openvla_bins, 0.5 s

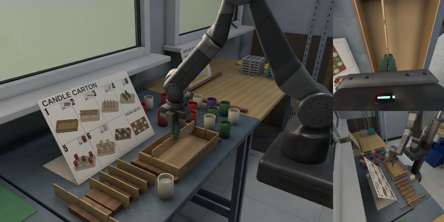R 33 97 1132, -1 91 41, 82 24 -52, 2. Base. Camera 625, 1 -91 -41

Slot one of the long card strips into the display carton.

128 147 137 128 128 128 0 128 128 128
